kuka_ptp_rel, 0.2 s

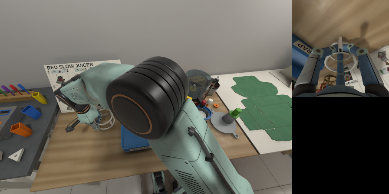R joints -49 33 84 -11 56 33, 356 424 89, 1 0 -100, 93 37 1, 9, tips 0 -13 146, 11 6 146, -11 6 146. Torso joints 160. Base. Head -8 51. Camera 56 199 644, 62 -9 -78, -14 -99 0

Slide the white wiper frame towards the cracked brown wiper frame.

PTP_REL {A1 -0.08, A2 1.51, A3 -0.14, A4 -1.10, A5 -0.75, A6 0.94}
GRIP(0.0)
